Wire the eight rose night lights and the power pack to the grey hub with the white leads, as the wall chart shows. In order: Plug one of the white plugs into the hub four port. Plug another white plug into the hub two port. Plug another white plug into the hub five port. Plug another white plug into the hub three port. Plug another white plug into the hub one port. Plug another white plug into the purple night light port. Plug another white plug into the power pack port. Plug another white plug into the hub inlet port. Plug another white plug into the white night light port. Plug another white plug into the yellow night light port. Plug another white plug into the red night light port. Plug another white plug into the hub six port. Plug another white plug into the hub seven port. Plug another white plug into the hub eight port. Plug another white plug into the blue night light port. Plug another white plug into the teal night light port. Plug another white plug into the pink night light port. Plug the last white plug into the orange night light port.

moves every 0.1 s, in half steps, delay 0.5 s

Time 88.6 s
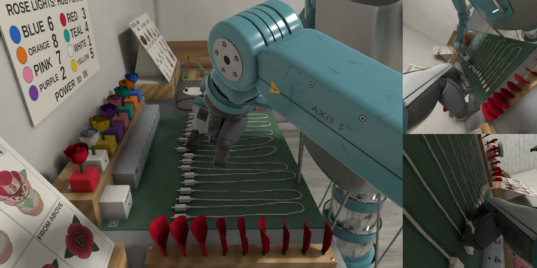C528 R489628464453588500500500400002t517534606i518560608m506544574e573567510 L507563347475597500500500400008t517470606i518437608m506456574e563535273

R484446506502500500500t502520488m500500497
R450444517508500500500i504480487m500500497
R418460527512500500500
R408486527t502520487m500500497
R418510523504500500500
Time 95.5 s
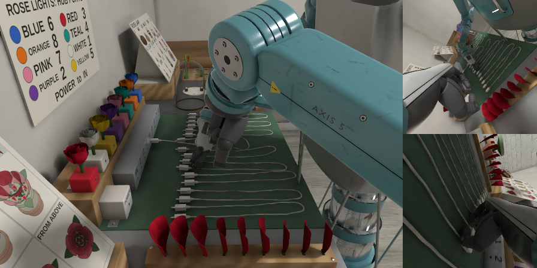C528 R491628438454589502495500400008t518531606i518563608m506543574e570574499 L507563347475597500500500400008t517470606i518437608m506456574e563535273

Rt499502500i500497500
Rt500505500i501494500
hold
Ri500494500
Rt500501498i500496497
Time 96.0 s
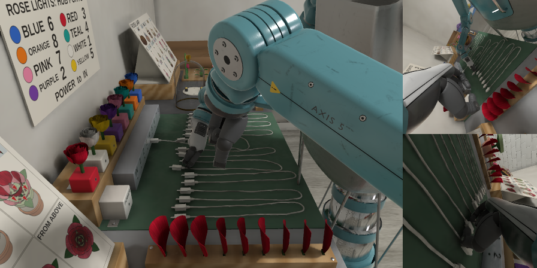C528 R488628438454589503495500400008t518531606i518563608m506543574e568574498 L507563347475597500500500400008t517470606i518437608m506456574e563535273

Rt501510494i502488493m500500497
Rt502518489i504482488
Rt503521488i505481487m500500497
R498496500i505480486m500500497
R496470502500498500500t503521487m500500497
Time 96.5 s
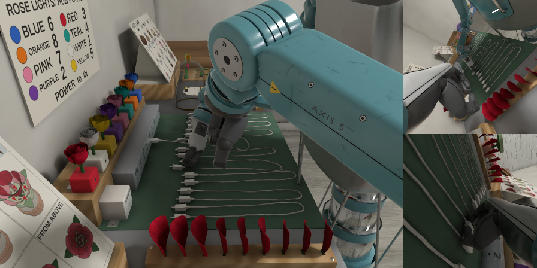C528 R488628438454589503495500400002t517534607i518558609m506543574e568574498 L507563347475597500500500400008t517470606i518437608m506456574e563535273

R486446504502498500500m500500497
R452444515506496500500m500500497
R420458525512494500500
R410486525510494500500m500500497
R422512521
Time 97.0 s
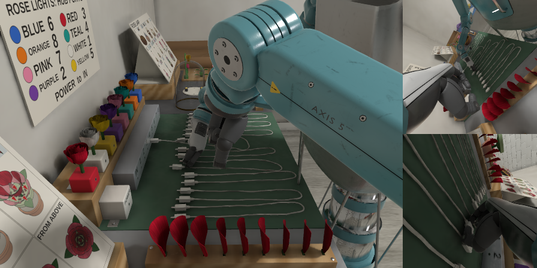C528 R488627438454589503495500400001t518534606i518558608m506543570e568574499 L507563347475597500500500400008t517470606i518437608m506456574e563535273

R446524511m500500497
R466524504
R484516500502500502500
Rm500502499
hold
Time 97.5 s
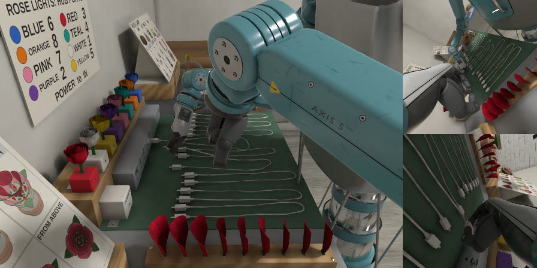C528 R472618443454589506499506400001t518534607i518558609m507544566e553568496 L507563347475597500500500400008t517470606i518437608m506456574e563535273

R502502502500500500500
R500502502
hold
hold
hold
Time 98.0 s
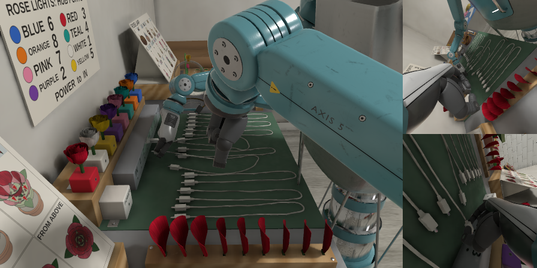C528 R465622444453588507499507400002t518534607i518558609m507545563e549568493 L507563347475597500500500400008t517470606i518437608m506456574e563535273

R498504482500494500500
R494510468500490498500
R490510472500492498500
R488506484500496500500
R484502492
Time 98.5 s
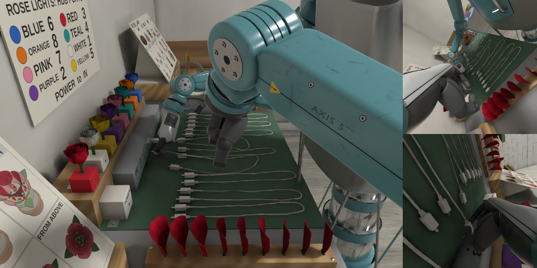C528 R465622444453588507499507400002t518534607i518558609m507545563e549568493 L507563347475597500500500400008t517470606i518437608m506456574e563535273

R482500498
R480500500
R478498500
R478498502
R474498504
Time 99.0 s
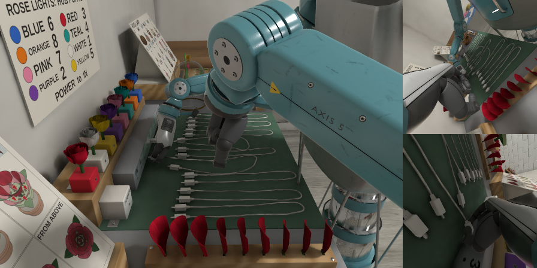C528 R463624439454588504505507400002t518534607i518558609m507545563e545568488 L507563347475597500500500400008t517470606i518437608m506456574e563535273

R472498506
R472496506
hold
hold
R482498504
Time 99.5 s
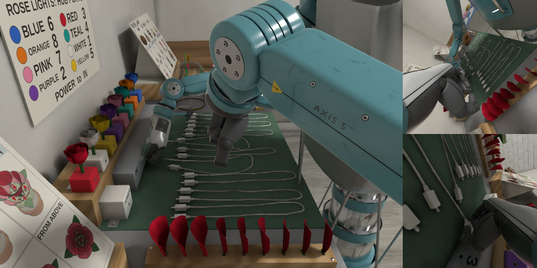C528 R459624439454589504505507400002t521534606i518558608m507545563e542566485 L507563347475597500500500400008t517470606i518437608m506456574e563535273

hold
hold
R494500504
R502500504
R504500502
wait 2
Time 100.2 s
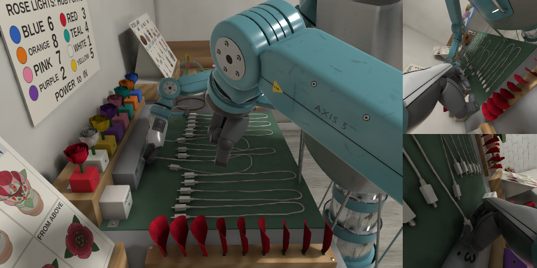C528 R457624439454589504506507400002t522534606i518558608m507545563e540565484 L508563347475597500500500400008t517470606i518437608m506456574e563535273

R500500502t500516491i504484490
Rt500506497i501494497
Rt500499500i500501500
R500502502t500498500
Rt500497501i500502500
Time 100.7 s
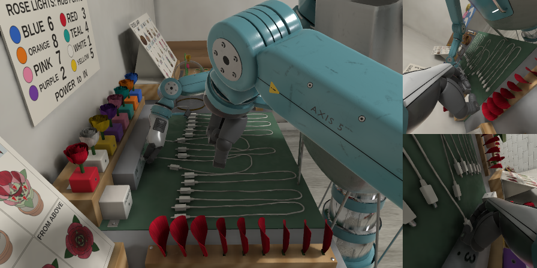C528 R458624439453588504505507400002t521535606i518558609m507545563e541566485 L507563347475597500500500400008t517470606i518437608m506456574e563535273

R502498500t501497501i500502500
R524488500t500496500i499504500
R550478503498502500500t500498499
R574474513494508500500t499499499i500503499m500499504
R586476521492514498500t498500500i500501499m500499506
R582484527492516498500t497500500m500500506
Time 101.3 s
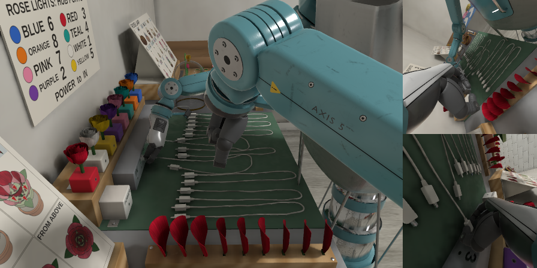C528 R458623439454588504505507400006t521532607i518560609m507545563e541566485 L507563347475597500500500400008t517470606i518437608m506456574e563535273

R568492529492514500500m500500506e575508543
R550498525494510500500m500499505
R534500518m500499504
R516500510
hold
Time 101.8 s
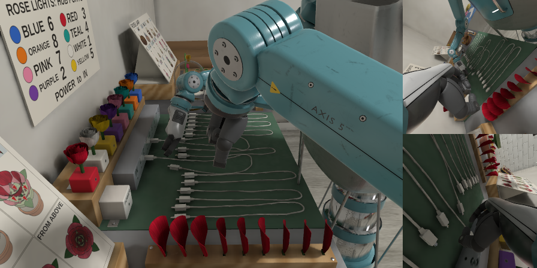C528 R476618443454589504496503400009t519530606i518564608m507545568e558570499 L507563347475597500500500400008t517470606i518437608m506456574e563535273

Rm500500501
hold
hold
R516522498500502500500
R530542496
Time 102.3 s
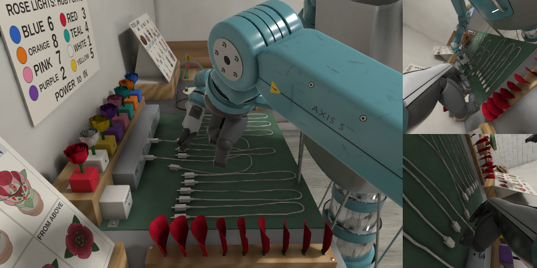C528 R484617447454589504492500400008t518530606i518564608m507543574e567570504 L507563347475597500500500400008t517470606i518437608m506456574e563534273

R526550496
R512544498
R496530500
R484512500
R476500500
R478498502
R486500502
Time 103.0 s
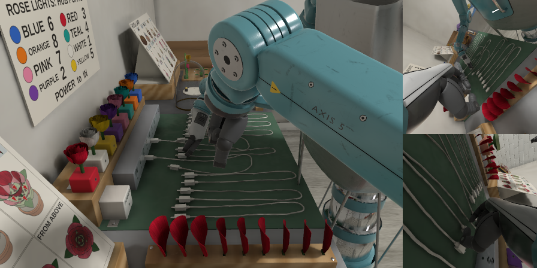C528 R488625447454589504491500400008t518530606i518564608m507543574e571572503 L507563347475597500500500400008t517470606i518437608m506456574e563534273

hold
hold
hold
Rt500505500i501495500
hold
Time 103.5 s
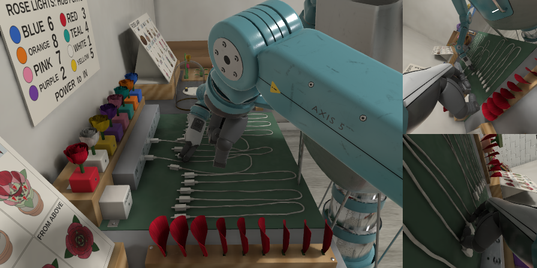C528 R484628447454589504491500400008t518530606i518564608m507543574e567572501 L507563347475597500500500400008t517470606i518437608m506456574e563534273

Ri501495500
Ri500495500
Rt500504497i501493496m500500499
Rt501513492i503486491m500500497
Rt502520487i504480486
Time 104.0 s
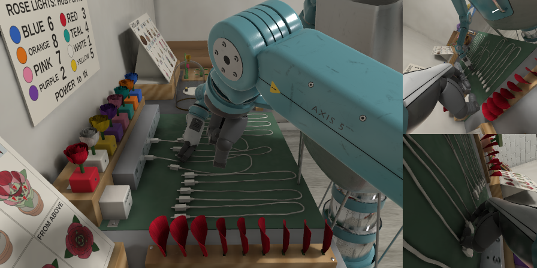C528 R484628447454589504491500400005t518532606i518562608m507543574e567572501 L507563347475597500500500400008t517470606i518437608m506456574e563534273

Rt502520488m500500497
R498482504t502520488m500500497
R496452514t502520488i504480486m500500497
R485440542502498500500m500500497
R473454580506494500500
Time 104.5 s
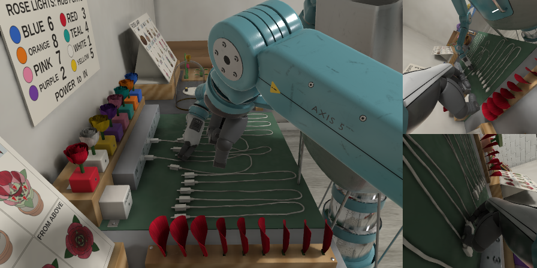C528 R484628447454589504491500400002t518534606i518558608m507544572e567572501 L507563347475597500500500400008t517470606i518437608m506456574e563534273

R461472609506490498500t502521487m500500497
R458486623508490498500
R455498615506492498500m500500497
R453512597504494500500
R457522567
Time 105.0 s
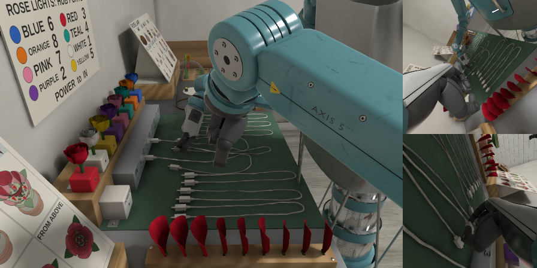C528 R482619453454589505492501400001t518535606i519558609m507544568e565567507 L507563347475597500500500400008t517470606i518437608m506456574e563534273

R464530532502500500500m500501499
R478524508
R490512500
R498504500
hold
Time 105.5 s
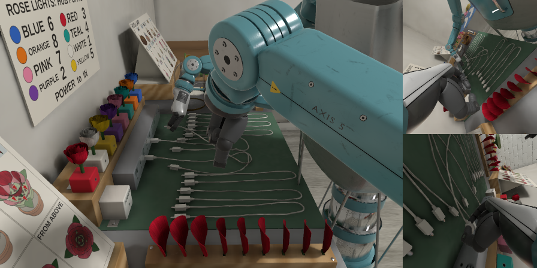C528 R470618481455589506499506400001t518535606i518558609m507544564e557560510 L507563347475597500500500400008t517470606i518437608m506456574e563534273

hold
hold
R496506484502498502500
R492512470
R490510470
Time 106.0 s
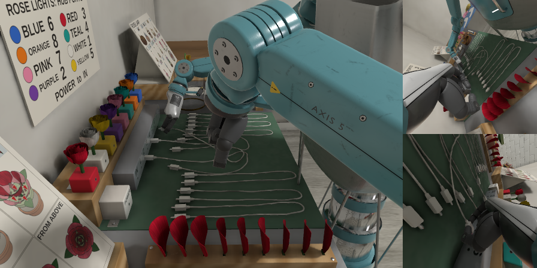C528 R466622483455589506499507400002t518535606i518558609m507545563e553561507 L507563347475597500500500400008t517470606i518437608m506456574e563534273

R486504484
R484502492
R482500498500498500500
R482500500
R480498500
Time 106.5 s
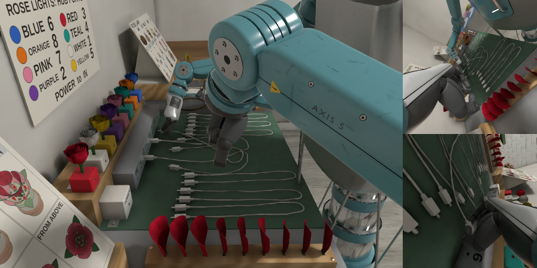C528 R465624479454589507500507400002t518535606i518558609m507545563e552562504 L507563347475597500500500400008t517470606i518437608m506456574e563534273

R478498502
R472496504
R470496504
R470494504
R480498504500502502500
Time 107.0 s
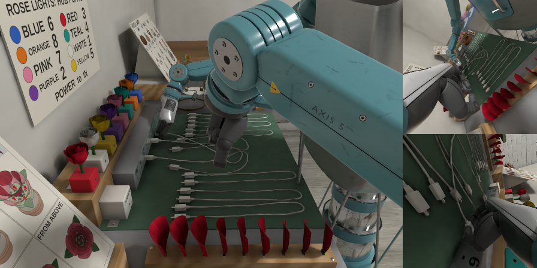C528 R461624478454589506501507400002t518535606i518558609m507545563e547561501 L507563347475597500500500400008t517470606i518437608m506456574e563534273

R480498504
hold
hold
R492498502
R504500502
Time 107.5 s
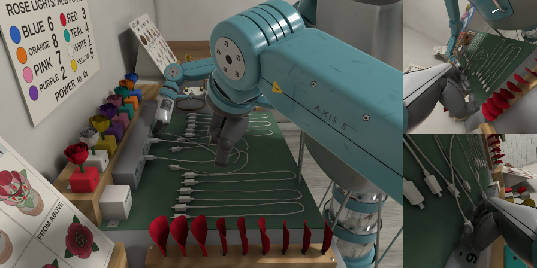C528 R458624478455589506501507400001t520535606i519558608m507545563e544560499 L508563347475597500500500400008t517470606i518437608m506456574e563534273

R504500500
hold
R502500500
hold
hold
Rt500511494i502488493
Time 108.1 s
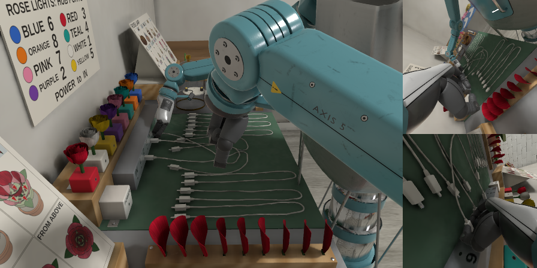C528 R458624478453588506501507400001t520535606i518558609m507545563e545561500 L507563347475597500500500400008t517470606i518437608m506456574e563534273

R500500500t501500500i500499500
Rt500499500i500501500
Rt500498500i500502500
Rt500498500i500503500
R504500500t500497500
R528488498t500496501i500503500
R554474489t499498500i499503499m500499504
R569472459496500500500m500500506
R569476427494498500500t499501499i500501499m500500506
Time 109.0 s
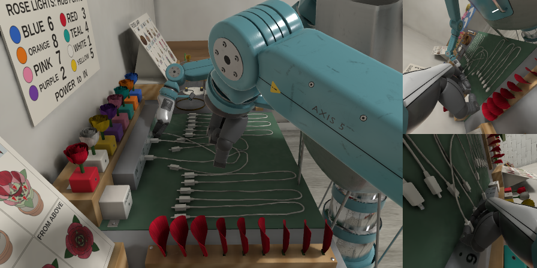C528 R459624478454588506501507400004t520533606i518560609m507545563e545561500 L507563347475597500500500400008t517470606i518437608m506456574e563534273

R559486403492496500500t499500500m500500506
R547494393492496498500t499500500m500499505
R543498387492498498500
R541498387490498500500
R541498387490496500500
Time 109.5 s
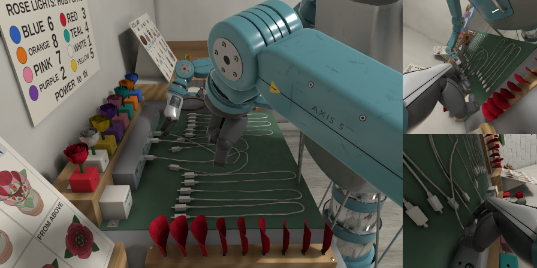C528 R470619472454588505500506400009t519530607i517564608m507544568e558563508 L507563347475597500500500400008t517470606i518437608m506456574e563534273

R539498391492496500500m500500501
R533498404494498500500
R529500418496498500500
R521500440496498500500
R515498460
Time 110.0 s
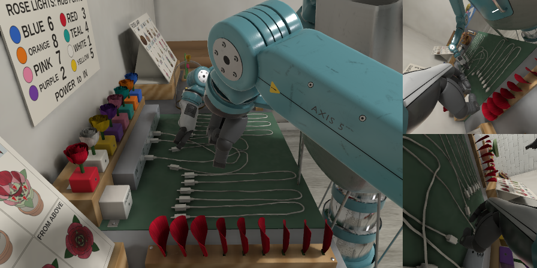C528 R482618444454589498503499400008t518530606i518564608m507543573e563570502 L507563347475597500500500400008t517470606i518437608m506456574e563534273

R508500480
hold
hold
hold
hold
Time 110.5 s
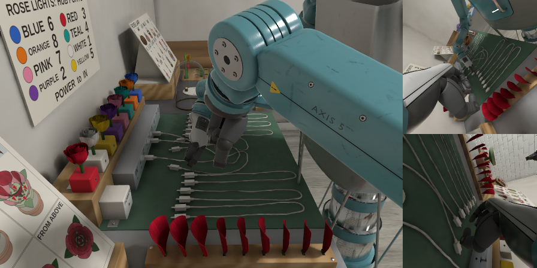C528 R490617422454589493505495400008t518530606i518564608m507543574e563575494 L507563347475597500500500400008t517470606i518437608m506456574e563534273

R500518498506500500500
R500536496512500500500e502512480
R500542498
R500536502
R500524510
R500512516
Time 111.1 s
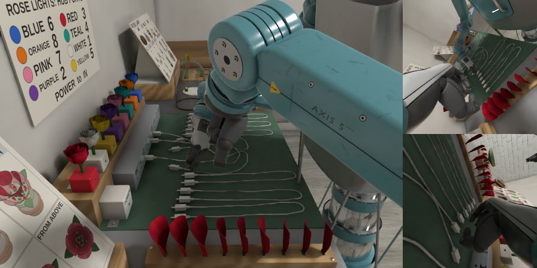C528 R491619421454589494505496400008t518530606i518564608m507543574e563575493 L507563347475597500500500400008t517470606i518437608m506456574e563534273

R498508520
R498510522i500499500
hold
R500506506
hold
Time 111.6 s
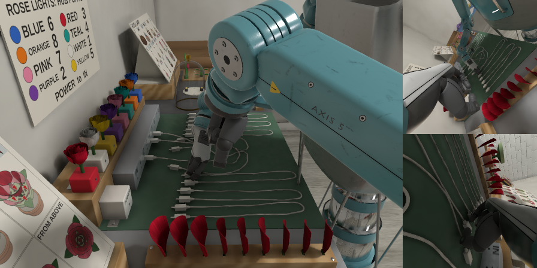C528 R490626422454589497505500400009t518530606i518564608m507543574e564577491 L507563347475597500500500400008t517470606i518437608m506456574e563535273

R500500500
hold
hold
R500500496500518500500
R500500494502532500500
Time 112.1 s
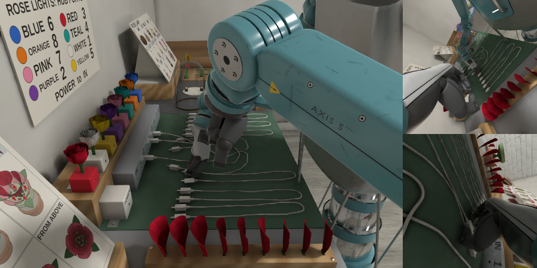C528 R490627425454589497505500400008t518530606i518563608m507543574e565576493 L507563347475597500500500400008t517470606i518437608m506456574e563535273

R500500496502526502500
hold
hold
hold
hold
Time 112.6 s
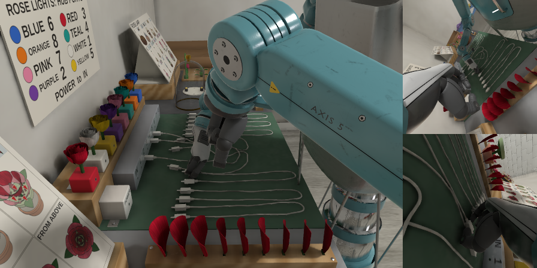C528 R490628425454589503493500400008t518530606i518563608m507543574e567578490 L507563347475597500500500400008t517470606i518437608m506456574e563535273

hold
Rt500503500i500497500
Rt500505500i501495500
Ri501495500
Ri501495500
Rt500501500i500500499
Rt500506496i501492496m500500499
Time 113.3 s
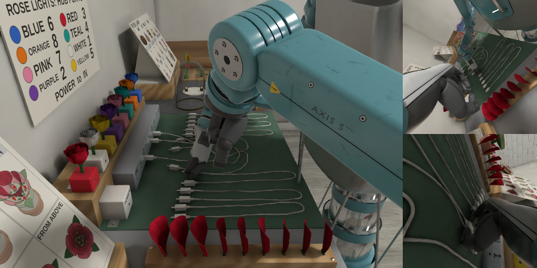C528 R490628425454588506489501401008t518530606i518563608m507543574e569579489 L507563347475597500500500400008t517470606i518437608m506456574e563535273

Rt502514491i503485491m500500497
Rt502520487i504480487
R500494500m500500497
R496468508m500500497
R486442522500498500500t502521487i504480487m500500497
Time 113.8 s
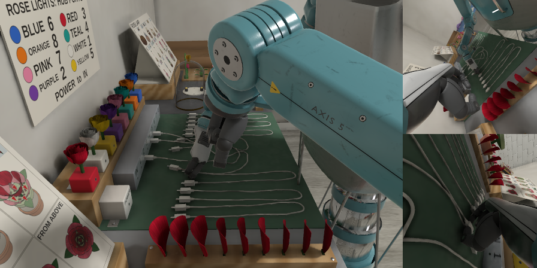C528 R490628425454588506489501401002t518534607i519559608m507543574e569579489 L507563347475597500500500400008t517470606i518437608m506456574e563535273

R467446554502494498500m500500497
R447464589506490498500m500500497e463462548
R435480609508488498500i504479485m500500497
R433492607506488500500
R435506595506492500500m500500497
